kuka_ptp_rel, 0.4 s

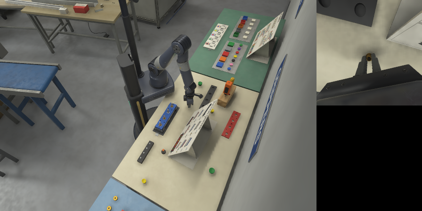R joints 63 42 119 1 19 -40, 200 -267 20, 0 0 -100, -39 -92 0, 16. Torso joints 577. Base. Camera -299 -1101 1356, 17 57 -81, 92 -39 -9

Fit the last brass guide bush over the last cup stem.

PTP_REL {A1 1.46, A2 -6.40, A3 1.03, A4 -0.10, A5 5.37, A6 1.14}
GRIP(0.0)
